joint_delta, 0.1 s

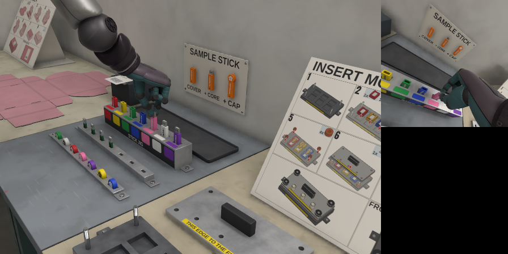R joints -10 45 -19 106 -37 -12 49, 603 -35 103, 5 0 -100, 99 -14 5, 0, tips 15 41 123, 16 54 125, 7 45 63, -10 43 56, -22 42 51. Torso joints 737. Base. Camera 145 -735 447, 58 70 -42, 78 -63 1

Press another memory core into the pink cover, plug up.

R495508495498506495499500t505528486i506471485m500500500r500500500l501500501 B500500500
